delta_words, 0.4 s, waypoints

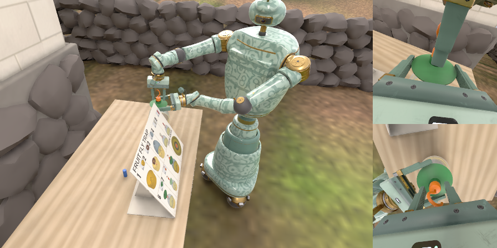R -122 635 1037, -1 100 0, -100 -1 -3, 47. L -125 673 1034, -98 10 -18, -18 -2 98, 98. Base. Camera 1631, 3 62 79, 100 -5 0

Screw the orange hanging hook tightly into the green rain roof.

R down 1 ccw 17 close 24 L right 0 tipright 1 close 4 B500500500
